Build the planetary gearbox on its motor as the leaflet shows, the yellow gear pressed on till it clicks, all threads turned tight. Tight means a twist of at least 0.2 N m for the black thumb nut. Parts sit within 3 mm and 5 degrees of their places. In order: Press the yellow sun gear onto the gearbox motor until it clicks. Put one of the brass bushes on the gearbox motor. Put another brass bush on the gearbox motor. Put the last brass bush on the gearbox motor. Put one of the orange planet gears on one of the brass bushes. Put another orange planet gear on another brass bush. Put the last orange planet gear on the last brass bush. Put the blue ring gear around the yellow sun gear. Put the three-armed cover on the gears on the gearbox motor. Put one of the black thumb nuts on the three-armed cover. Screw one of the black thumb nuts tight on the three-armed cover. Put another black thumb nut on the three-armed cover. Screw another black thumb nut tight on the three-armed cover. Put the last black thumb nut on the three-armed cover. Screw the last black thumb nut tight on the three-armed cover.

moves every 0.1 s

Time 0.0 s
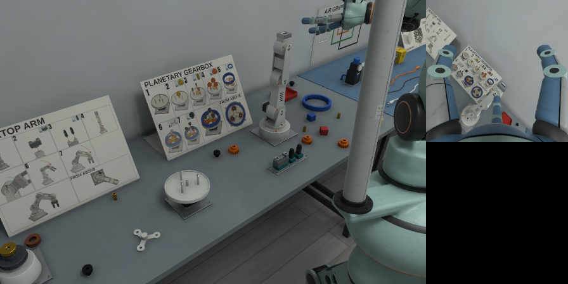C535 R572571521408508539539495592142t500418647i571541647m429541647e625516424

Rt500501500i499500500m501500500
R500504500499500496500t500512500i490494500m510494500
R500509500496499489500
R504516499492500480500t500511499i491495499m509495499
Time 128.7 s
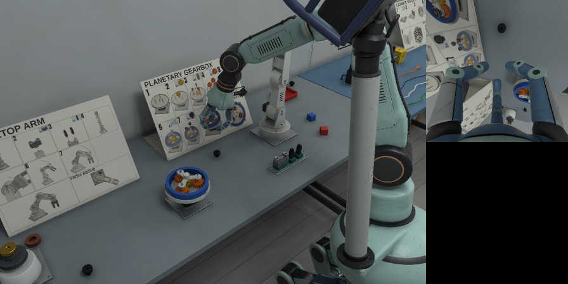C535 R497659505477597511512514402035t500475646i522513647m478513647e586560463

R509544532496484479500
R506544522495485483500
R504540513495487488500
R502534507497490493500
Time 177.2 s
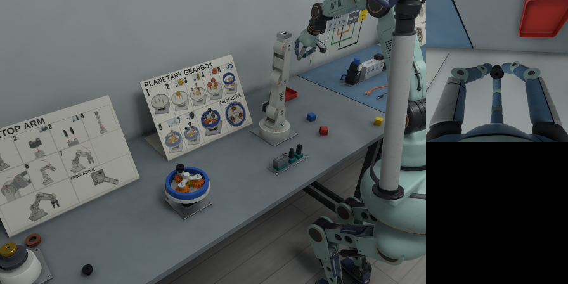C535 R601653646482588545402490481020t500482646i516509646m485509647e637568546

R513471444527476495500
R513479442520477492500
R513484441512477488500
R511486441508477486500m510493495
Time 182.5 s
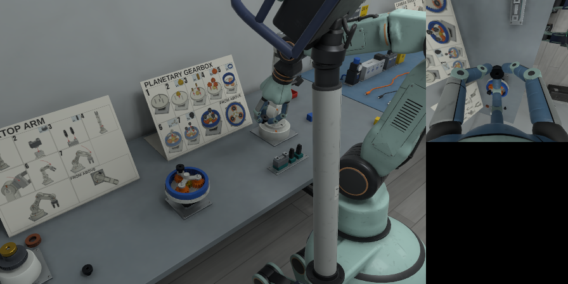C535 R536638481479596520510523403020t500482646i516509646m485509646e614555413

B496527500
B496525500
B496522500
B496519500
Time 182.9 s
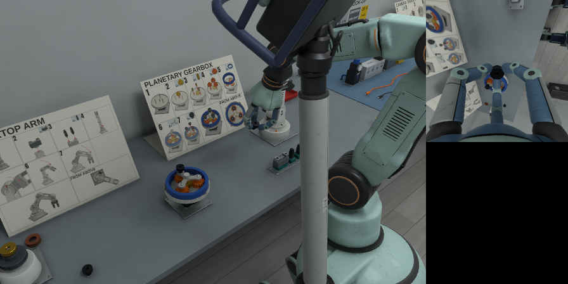C535 R528638473479596520510523403020t500482646i516509646m485509646e606555405

B497517500
B498514500
B498511500
B499509500
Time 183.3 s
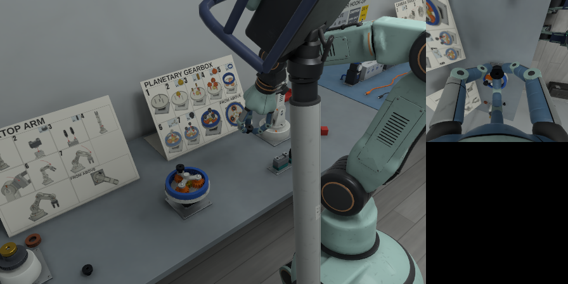C535 R524638468479596520510523403020t500482646i516509646m485509646e602555400

B499506500
B500503500
hold
hold
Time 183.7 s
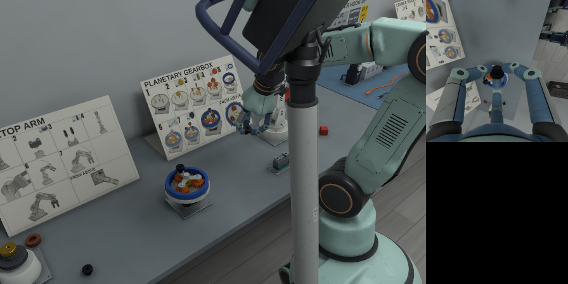C535 R523638467479596520510523403020t500482646i516509646m485509646e600555399

hold
R499500498500499500500
R496501491500495499500
R490502481500490499500
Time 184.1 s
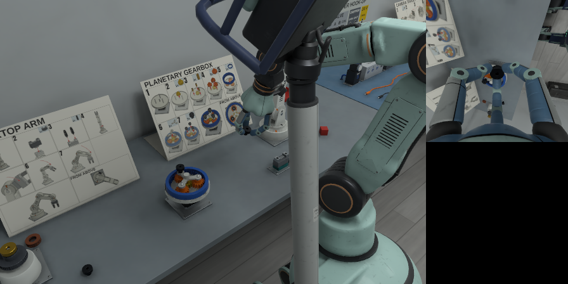C535 R522638465479596519514522404020t500482646i516509646m485509646e601555400

R480504471500484499500
R470506464500478499500m509494496
R462508466501476499500
R455509472502475499500
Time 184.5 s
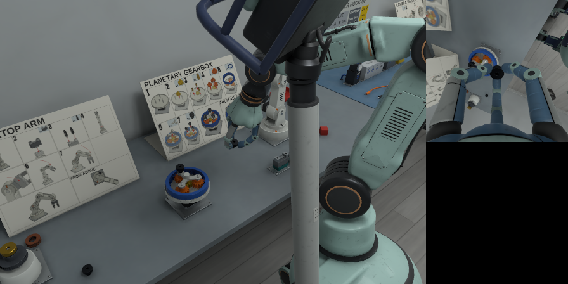C535 R510641451476596514542523412020t500482646i516509646m484509647e603555413

R452511481502475499500
R450514487501475497500
R448518494500475491500
R449521500498476485500
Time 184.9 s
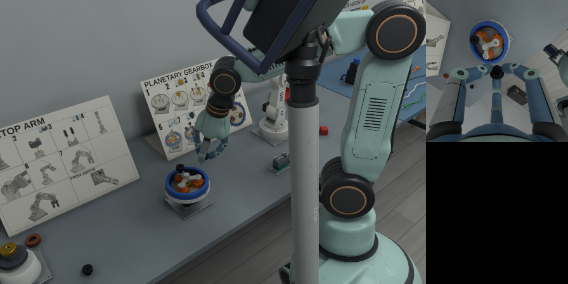C535 R489647445480598508572520434020t500482646i516509646m484509647e581553424

R456525503497478484500
R468526504497481487500
R482524503498485492500
R491522502499490496500
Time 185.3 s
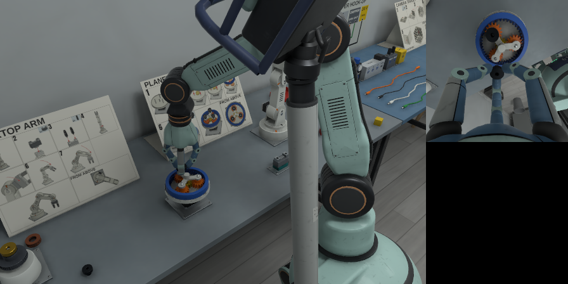C535 R475658446499600500590501457020t500482646i516509646m484509647e554557430

R496518501499495499500
R499514500
R500510500500500501500
R500506500i489493494m511494495
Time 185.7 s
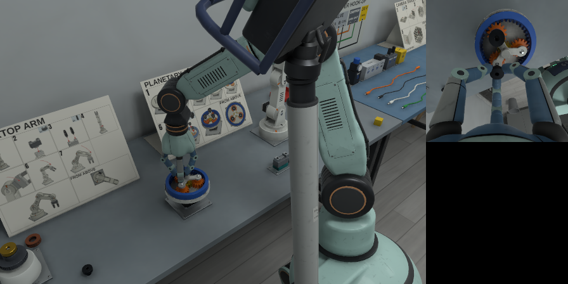C535 R474664446500600499592499461020t500482646i516509646m484509647e549559432

hold
R500501500
hold
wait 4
R501501500
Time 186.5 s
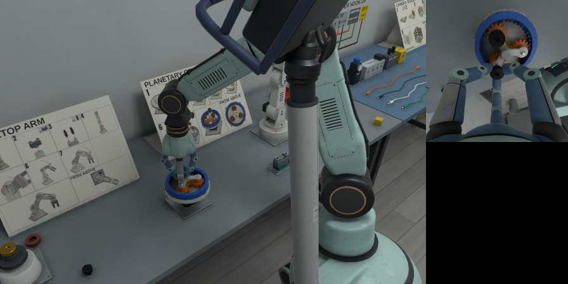C535 R474665446500600499592500461020t500482646i516509646m484509647e549559432

R501504499
R501505499
R500505499
R500506500
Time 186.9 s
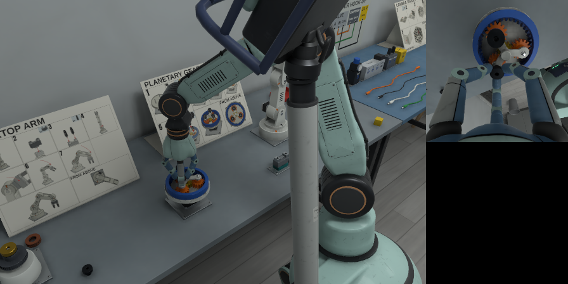C535 R474667446500600499592500461020t500482646i516509646m484509647e548559432

R500505500
hold
hold
R500500501500507500500t500509496m512494495
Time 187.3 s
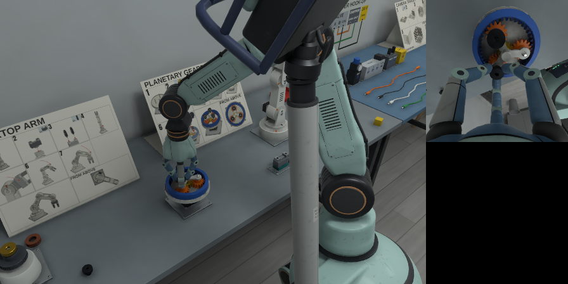C535 R474668446500600499592500460020t500482646i515509646m484509647e548559432

R500499500500516500500t500510495i489492494m513494494
R500499500500532500500
R500500500500547500500i488493494m512493494
R500500501500553499500
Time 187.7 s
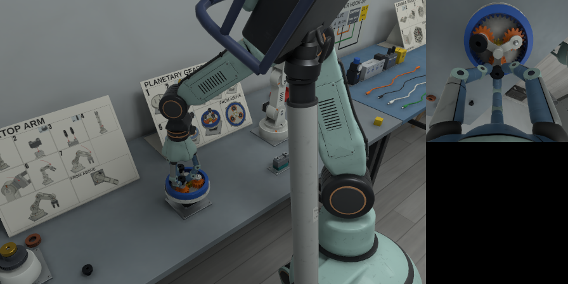C535 R474668446500600500557500418020t500482646i516508646m485510647e548559432

R500500501500554499500
R500500500500555500500
R500499500499555500500
R500500500499555500500
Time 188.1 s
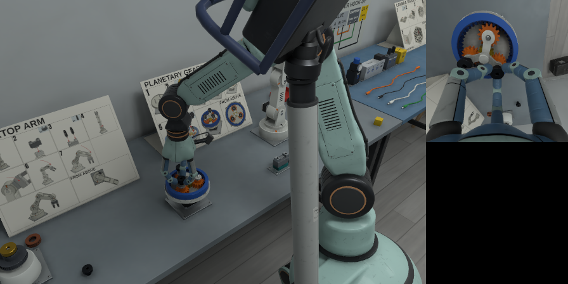C535 R474668446500600500479500402020t500482646i516509646m485510647e548559432

R500500500500554500500
R500499500500556500500
R500500500499554500500
R500500500499555500500
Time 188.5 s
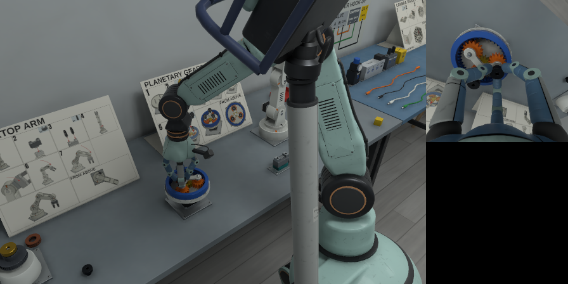C535 R474668446500600500414500450020t500482646i516508646m485509647e548559432

R500499500499555500500t500509496i487494493m511491494
R500499500500554500500
R500500500500555500500
R500500500499555500500
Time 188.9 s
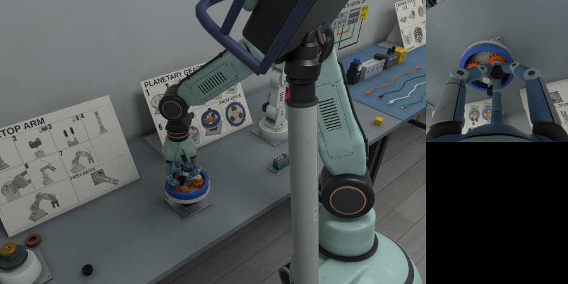C535 R474668446500600500405500530020t500482646i516509646m484509647e548559432

R500499501499555500500
R500499500499554500500
R500499500499555500500
R500499500499555500500
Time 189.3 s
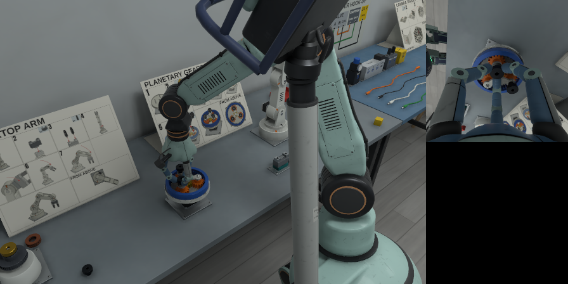C535 R474668446500600500457500590020t500482646i516509646m485508647e548559432

R500500500500555500500
R500499500500555500500
R500499500499555500500
R500499500499554500500
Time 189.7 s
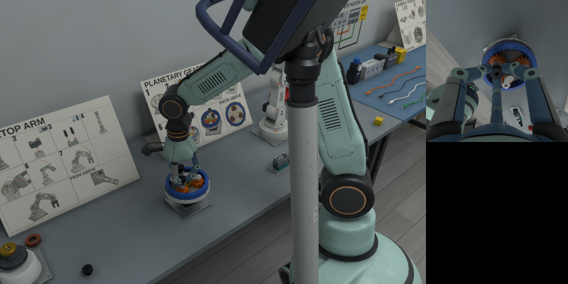C535 R474668446500600499537500593020t500482646i516509646m484508647e548559432

R500499500500556500500
R500499500500556500500t500510496i487495494
R500499501500551500500
R500499501500532500500
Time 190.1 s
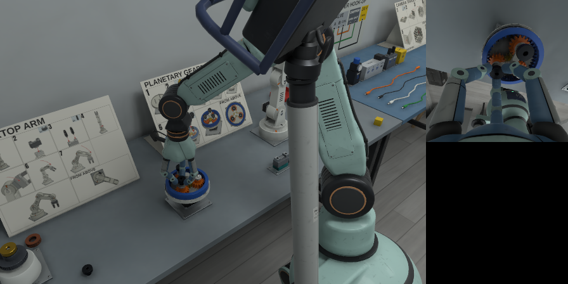C535 R474668446500600500591500542020t500482646i515509646m484508647e548559432

R500499500500512500500
hold
hold
Rt500508497i491495496m509495496
R500498500500499500500t500503499i497498499m503498499
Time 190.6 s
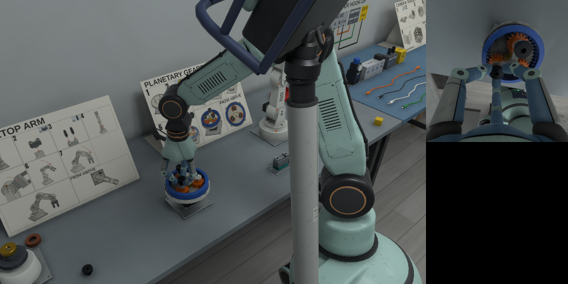C535 R474668446500600500593500537021t500481646i516509646m484508647e548559432

R500497500500498500500t500499500i501501500m499500500
R500496501500494500500t500497500i502502500m497501500
R500496500500484500500t500496499i503502499m497502499
R500498500500472500500
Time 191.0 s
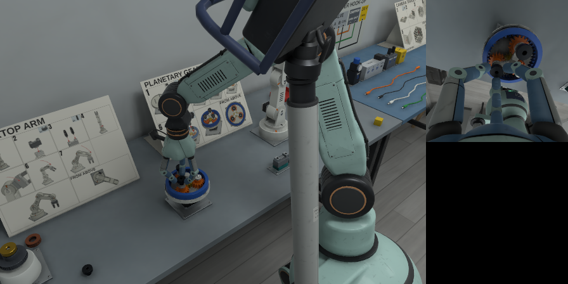C535 R474666446500600500585500553027t500478646i518511646m481510647e549559432

R500500500500458500500t500499500i502501500m497502500
R500500500501449500500m498502500
R500500500501445500500t500500501i501500501m499501500
R501500500500444500500
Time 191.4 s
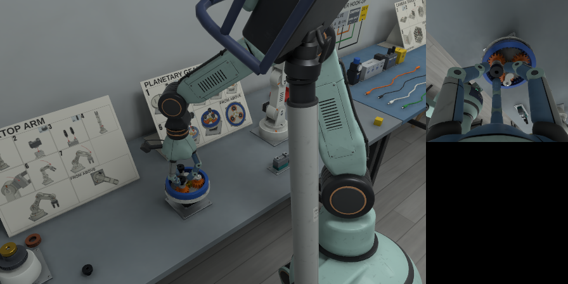C535 R474666446500600500524500597030t500477647i520512647m479511647e549559432

R500500500500444500500i501500500m501500500
R500500500500445500500
R500500500500444500500
R500500500500444500500
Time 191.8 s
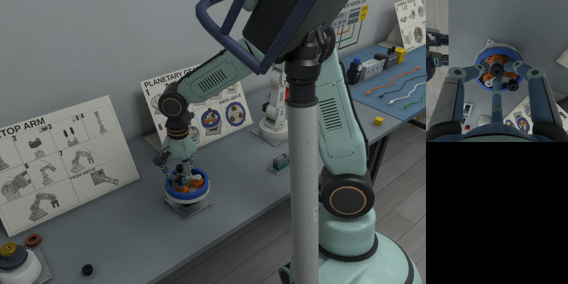C535 R474666446500600500443500582030t500477647i520512646m480511647e549559432

R500500500501444500500
R500500500501444500500
R500500500500444500500
R500500500500444500500
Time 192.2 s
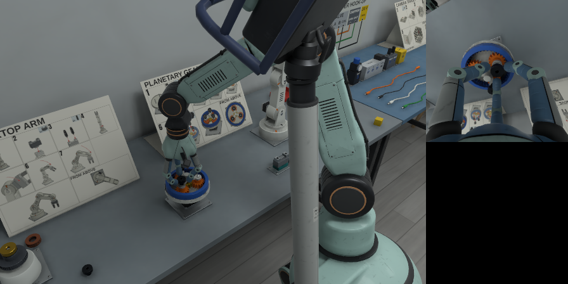C535 R474666446500600500401500511030t500477647i520512646m480511647e549559432

R500500500500445500500
R500500500501444500500
R500500500501444500500
R500500500500444500500
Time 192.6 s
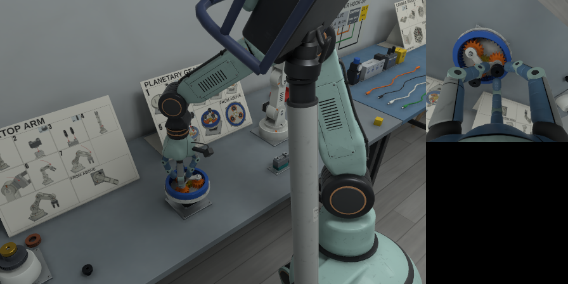C535 R474666446500600500426500433030t500477647i520512646m480511647e549559432

R500500500500444500500
R500500500501444500500
R500500500501443501500
R500500500500444500500
